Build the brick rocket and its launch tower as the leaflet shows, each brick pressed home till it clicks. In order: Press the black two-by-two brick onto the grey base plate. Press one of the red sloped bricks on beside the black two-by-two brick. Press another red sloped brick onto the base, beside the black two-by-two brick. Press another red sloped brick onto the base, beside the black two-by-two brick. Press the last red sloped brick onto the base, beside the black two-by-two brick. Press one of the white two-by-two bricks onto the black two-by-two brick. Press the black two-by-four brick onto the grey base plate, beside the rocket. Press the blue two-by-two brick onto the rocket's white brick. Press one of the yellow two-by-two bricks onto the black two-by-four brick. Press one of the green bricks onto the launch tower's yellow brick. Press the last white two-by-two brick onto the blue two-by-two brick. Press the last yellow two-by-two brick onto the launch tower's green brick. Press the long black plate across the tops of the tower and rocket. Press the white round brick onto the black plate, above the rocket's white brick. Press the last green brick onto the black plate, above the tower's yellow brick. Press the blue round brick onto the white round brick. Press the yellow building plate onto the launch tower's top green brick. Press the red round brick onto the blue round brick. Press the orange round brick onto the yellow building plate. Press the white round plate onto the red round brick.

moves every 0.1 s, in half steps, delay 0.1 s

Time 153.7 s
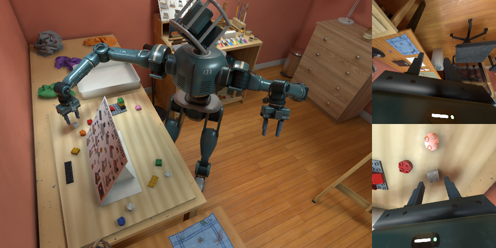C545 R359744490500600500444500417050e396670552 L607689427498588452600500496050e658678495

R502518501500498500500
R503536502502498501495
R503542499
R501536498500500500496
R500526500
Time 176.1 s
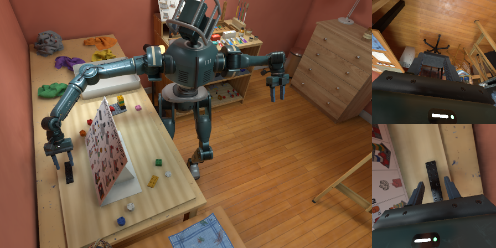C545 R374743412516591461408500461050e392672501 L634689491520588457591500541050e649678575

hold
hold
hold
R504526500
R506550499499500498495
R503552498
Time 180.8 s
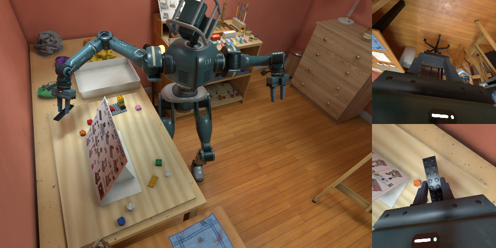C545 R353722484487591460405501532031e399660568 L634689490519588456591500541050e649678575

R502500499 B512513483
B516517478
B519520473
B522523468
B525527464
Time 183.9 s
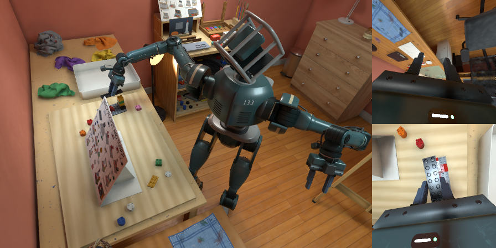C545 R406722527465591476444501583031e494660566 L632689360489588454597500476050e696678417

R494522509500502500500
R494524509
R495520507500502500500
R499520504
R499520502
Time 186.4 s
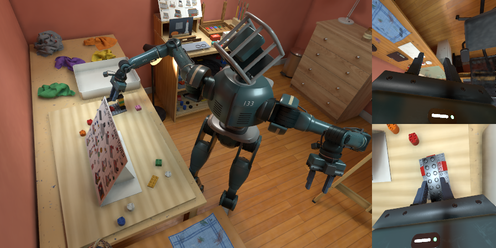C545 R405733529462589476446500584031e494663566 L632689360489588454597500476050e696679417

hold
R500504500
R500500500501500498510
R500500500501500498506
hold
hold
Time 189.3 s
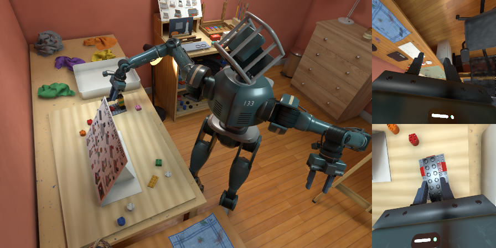C545 R405733529462589476445499584031e493663566 L633689360489588454597500476050e696679417

R504532500
R504530500
R502520501500500496500
R502510501499500497500
R500506500
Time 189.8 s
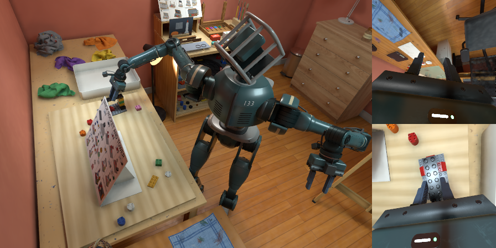C545 R405733529462590477445499584031e493662566 L633689360489588454597500476050e696679417

hold
hold
R500500500500500500500
R500496500
R501494498
R501494498501500503500e507500503
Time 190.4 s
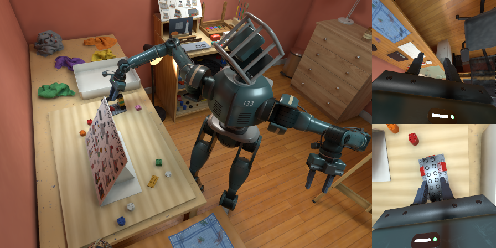C545 R405732529463590477445499584031e493662566 L632689360489588454597500476050e696679417

R501500498e505506504
R500504500 Le500494504
R500508500
R500510500
R500510500
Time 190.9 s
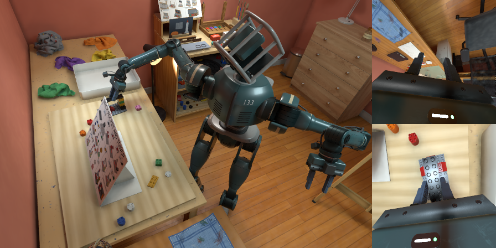C545 R405733529462589477445498584031e494664567 L632689360489588454597500476050e696678418

R500516500
R502524501501500498500
R503532499502500494500
hold
R504524501502500494500
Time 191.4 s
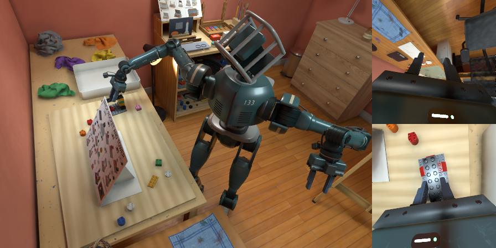C545 R405734529461589477445497584031e493664566 L633689360488588454597500476050e696678418

R502514501501500496500
R502506501500500500500
R500504500
hold
hold
R500502500500500500512
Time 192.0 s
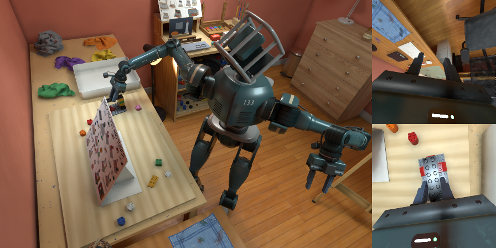C545 R405734529461589477445497584031e494663566 L633689360489588454597500476050e696678417

R500496500
R500474500
R505454493503496499509
R526454463506478496500
R549464431512462492500
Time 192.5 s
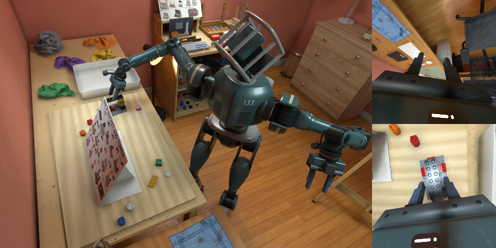C545 R405729528461590478444497583049e495661567 L632689360489588454597500476050e696678417

R561474412514458493500e491482494
R565482403514460493500
R565488401513460494500
R565492401510462496500
R563494402512464496500e459498479
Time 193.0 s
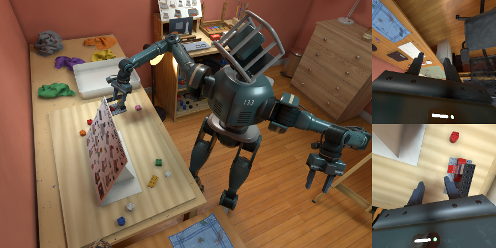C545 R421722505476594477418493556049e491655564 L632689360489588454597500476050e696678418

R562496400512462496500
R560498399513462499500
R562502400513462499500
R560504399513462499500
R555506399513460499500
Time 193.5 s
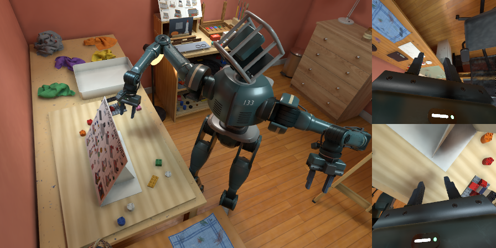C545 R438721478485597483403489523049e476655556 L632689360489588454597500476050e696678417

R553508399514460501500
R552512398516460502500
R548514396516460502500
R544516395516458504500
R541518396516458504500e450562360
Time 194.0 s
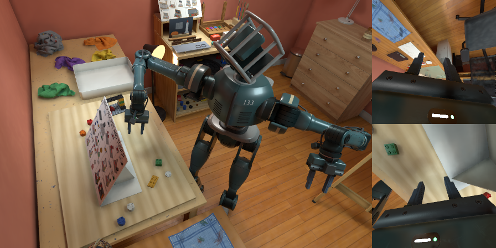C545 R453724450489599492402488484049e452667529 L632689360489588454597500476050e696678417

R538518394516458504500e468550354
R533520390515456506500
R528524391517456507500
R520526390516454509500
R513528391516454509500
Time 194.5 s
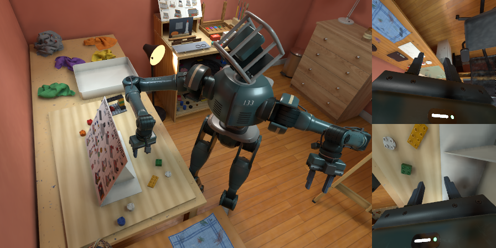C545 R462729421485599503418489444049e445681490 L632689360489588454597500476050e696678417

R503528389515454510500
R495530388514454512500
R484530390514456512500
R476532393513458512500
R470528402512464513500
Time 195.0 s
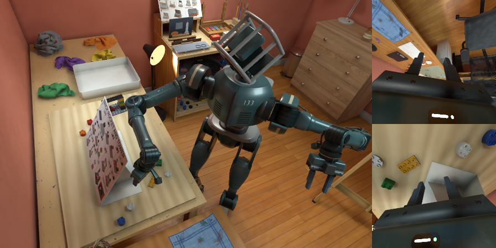C545 R462737391473596510449495414049e455684457 L632689360489588454597500476050e696678417

R467524416509472514500
R474518436508482512500
R481516456507490509500
R490508477
R495502491499498502500
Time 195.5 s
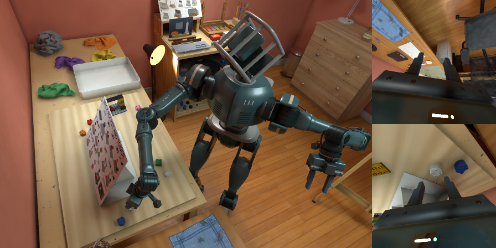C545 R456743371461591513470501405049e470684438 L632689360489588454597500476050e696678417

hold
hold
hold
hold
R499518502499500502500
R497536501501500503496
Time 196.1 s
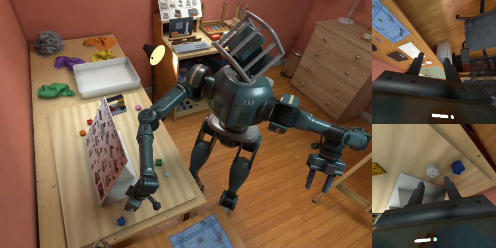C545 R455743370460591513471500404049e471684437 L632689360489588454597500476050e696678417

R497542501
R500536500500500500491
R500524500
R500514500
hold
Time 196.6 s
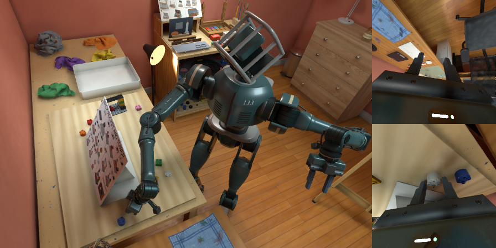C545 R455752370459590513471500404040e473688436 L632689360489588454597500476050e696678417

hold
R500500500500500500460
hold
hold
hold
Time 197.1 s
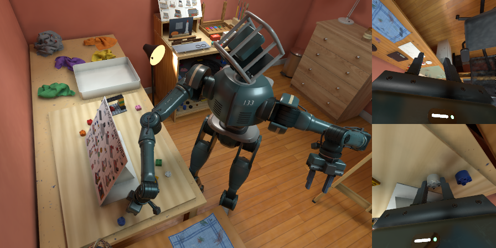C545 R455753370459590513471500404031e473688436 L632689360489588454597500476050e696678417

hold
hold
R508482507499504497500
R516464519495510496500
R528460550496514494500
R535466581497518492500
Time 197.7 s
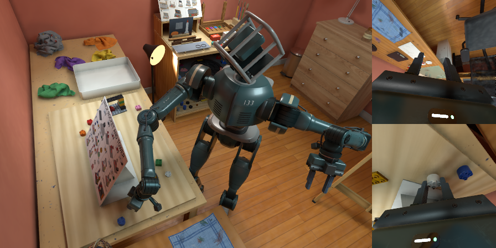C545 R457748373461591512467499406031e470687439 L632689360489588454597500476050e696678417

R529470600499520493500
R518472606500520496500
R509476607500518496500
R504480609500516496500e454482583
R498482609501516496500e460478585
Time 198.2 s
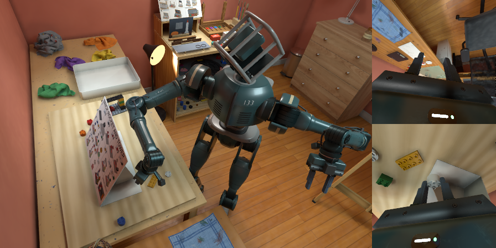C545 R463740400468593515451498413031e454685459 L632689360489588454597500476050e696678417

R492482611501516496500e466482590
R486484611501514496500
R482484609503514497500
R480486608503514497500
R477486607501514498500
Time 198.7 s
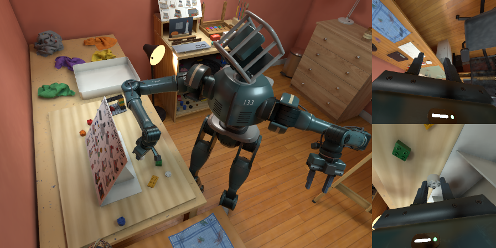C545 R460735430473594520440500420031e445680485 L632689360489588454597500476050e696678417

R473486606501514498500
R471486605503514499500
R467486603503514499500
R465488604501516498500
R463488604501516498500
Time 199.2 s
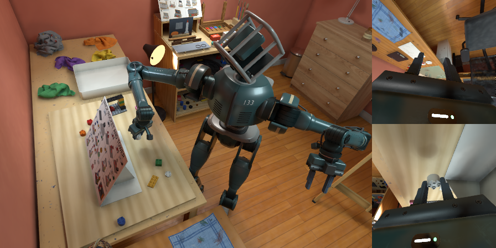C545 R453732456476594524431501427031e447673515 L632689360489588454597500476050e696678417

R460488600503514499500
R458488600503514499500
R456488601503514499500
R452488599503514499500
R449488596503516499500e554482558
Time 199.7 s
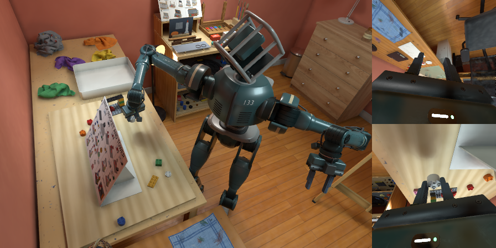C545 R440728486482594528421503439031e460663542 L632689360489588454597500476050e696678417

R446490593502518501500
R442490591502518501500
R438490590502518501500
R434490585502520501500
R427490581504522501500e502502501
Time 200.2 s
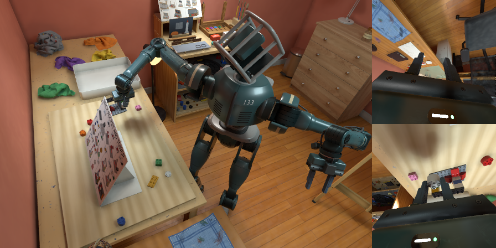C545 R425725511487594532412504453031e473658554 L632689360489588454597500476050e696678418

R422492572504524501500e487510490
R415494552506528502500e467512474
R412496532507532505500e449514456
R425500505507532505500e443522447
R444504484506530507500
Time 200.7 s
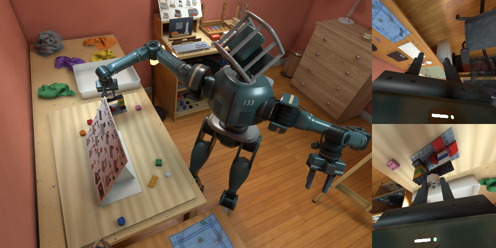C545 R403723526495592538402504478031e467660549 L632689360489588454597500476050e696678417

R464506483508524507500
R480508490506516507500
R491514496502508505500
R498518499
R501514498500500500500
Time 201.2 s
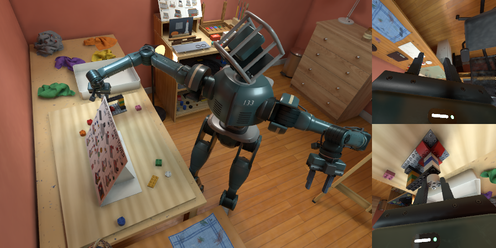C545 R396726524497590543400500495031e459664540 L632689360489588454597500476050e696678417

hold
hold
hold
R499500502501500498500
R499502504
R499504502
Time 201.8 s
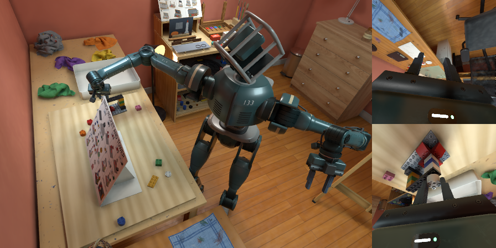C545 R396727524498590543400500495031e459664540 L632689360489588454597500476050e696678417

R500508500
R500508500
R500510500
R500510500
R500512500
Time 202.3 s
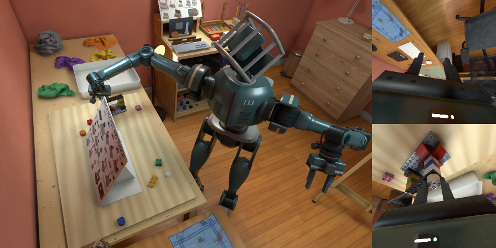C545 R396729524498590543400501494031e459664540 L632689360489588454597500476050e696678417

R500516500
R501516503499500497500
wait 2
R500508500
R500502500
hold
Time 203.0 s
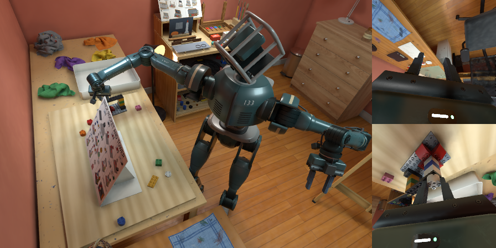C545 R396730524498590543400500494031e458664539 L633689360489588454597500476050e696678417

R500502500500500500500
hold
hold
R500502500500500500512
R500500500
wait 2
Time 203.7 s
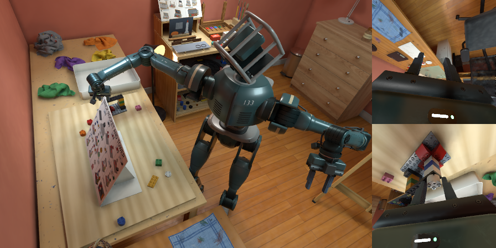C545 R395730524498590543400501494043e458664539 L632689360489588454597500476050e696678417

R500484500
R500460500498498499500
R522454504492482499507
R561468509484458496500e569474575
R591490493481444494500e582474580
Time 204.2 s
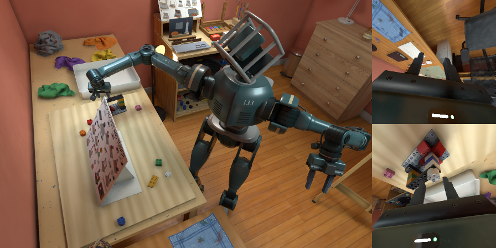C545 R397724524496591541401501489048e461662543 L632689360489588454597500476050e696678417

R598510459481442493500e571484560
R592520427486446492500e544492535
R582524408488454491500e514502512
R574526400490460492500e491506494
R568526396490464492500e475510481
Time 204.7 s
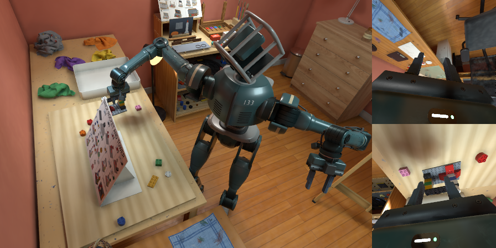C545 R421725511486596522418501443050e476659556 L632689360489588454597500476050e696678417

R566526393492466493500e464514473
R566524395494468493500e455518463
R566524395494470493500
R567524396495472491500
R569524398495472491500
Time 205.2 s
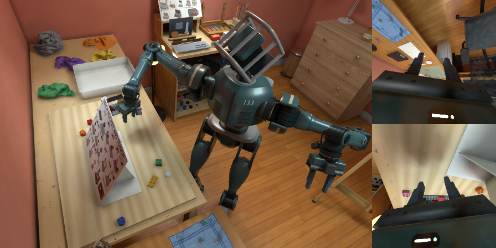C545 R439732483486598512440501420050e466662548 L632689360489588454597500476050e696678417

R569522398496472494500
R572522400496472494500
R573522402496472494500
R577522404497472492500
R579520404495470491500
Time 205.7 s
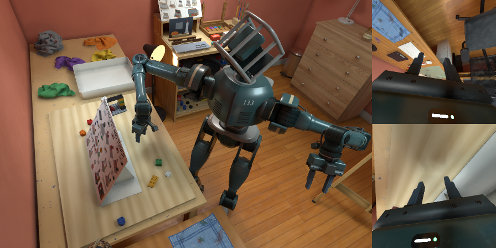C545 R459738456490599505463501407050e450670526 L632689360489588454597500476050e696678417

R575518414495470491500e477526396
R572518421497470492500e484522401
R559516438497470492500e494524422
R542514459499472493500e498520450
R524508477498480495500
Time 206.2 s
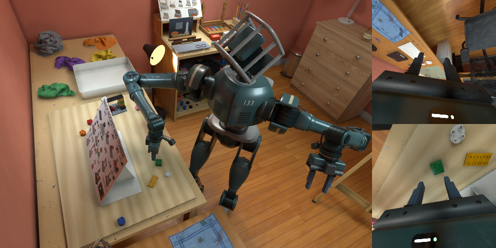C545 R478743433497600501491501400050e444679499 L632689360489588454597500476050e696678417

R510502491
R503500499
hold
hold
hold
R502516501501500498500
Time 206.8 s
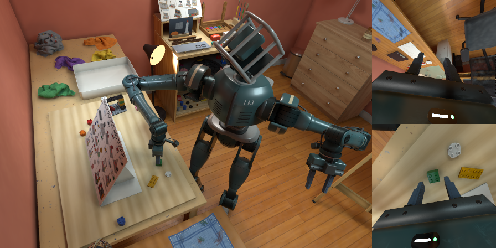C545 R481744430499600500500500400050e444680495 L632689360489588454597500476050e696678417

R501532503503500499495
R501540503
R500536500500500500491
R501524498
R500512500
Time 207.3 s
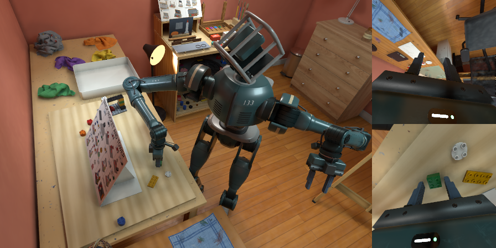C545 R482752431500600501500501400050e445683494 L632689360489588454597500476050e696678417

R500506500
hold
hold
R498500499500500500460
hold
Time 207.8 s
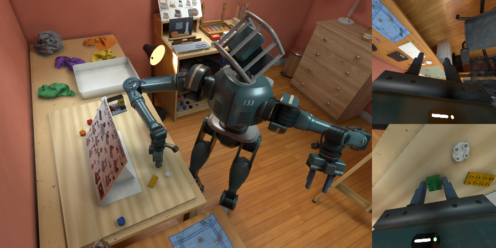C545 R482754431500600501500501400041e445684494 L632689360489588454597500476050e696678417

hold
hold
hold
hold
R495476507500502500500
R487454516500506500500
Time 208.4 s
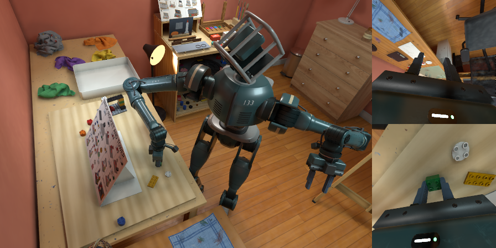C545 R482753431500600501500501400031e445684494 L632689360489588454597500476050e696678417

R469452539500512500500
R448462559500516500500
R437472572501518498500
R435476575501522498500
R435480577502524501500
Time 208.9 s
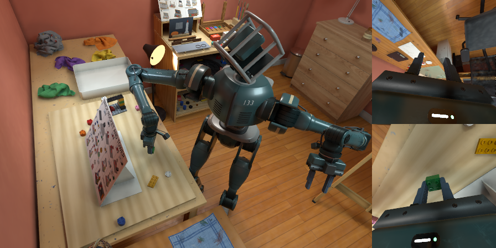C545 R469742445501600500486500401031e446676512 L632689360489588454597500476050e696678417

R433482577502524501500
R432482578500524500500
R436482580500526500500
R440482580500526500500e548476573
R441480582502526501500
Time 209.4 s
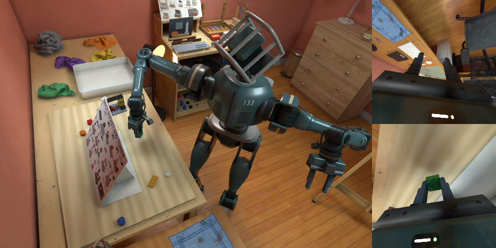C545 R452737466501600500463501407031e457666537 L632689360489588454597500476050e696678417

R443480585502526501500
R445482588500526500500
R448482587500526500500
R450480588502528501500
R452480588502526501500e543490532
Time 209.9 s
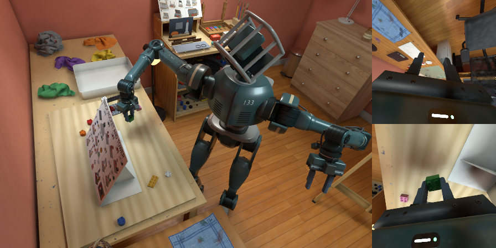C545 R437732489501600500441501419031e471660552 L632689360489588454597500476050e696678418

R456482590500524500500e542494530
R459482591500524500500e539494526
R460482594500524500500e533492520
R460482594500522500500e526496515
R461482592502520501500e523500513
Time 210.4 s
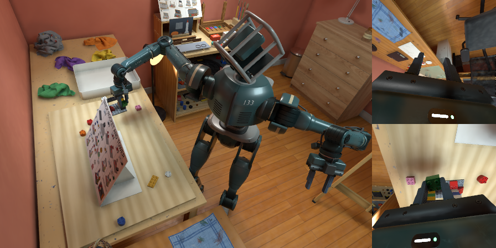C545 R425727515501600500424501435031e482658560 L632689360489588454597500476050e696678417

R463484587502518501500
R466490579500516500500
R476502561
R484512541
R490518520
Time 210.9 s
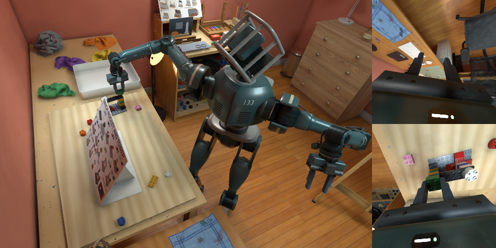C545 R417725535501600500416501445031e485658562 L632689360489588454597500476050e696678417

R496520505502500501500
hold
R501504498
hold
hold
R501504498
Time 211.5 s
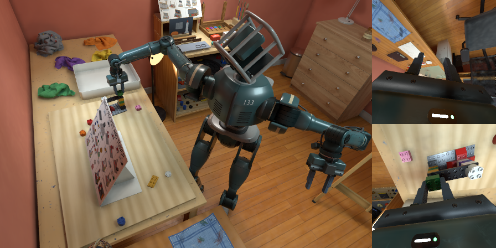C545 R416728536501600500416501445031e484658561 L632689360489588454597500476050e696678417

R501506498501500498500
R501508498
R500508500
R500508500
R500508500
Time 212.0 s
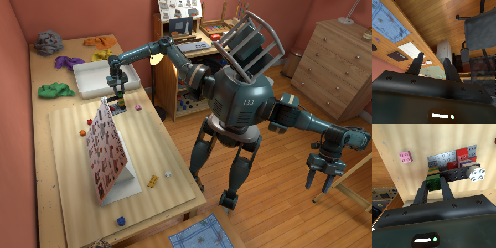C545 R416729536502600501416502445031e484658561 L632689360489588454597500476050e696678417

R500512500
R500514500
R500518500
R502522501
R502522501501500496500
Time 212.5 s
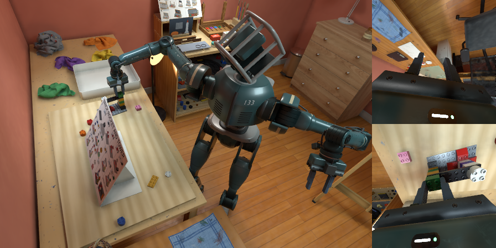C545 R416730536501600501416501445031e484658561 L633689360489588454597500476050e696678417

R502520501
R500508500501500498500
R498502499
hold
hold
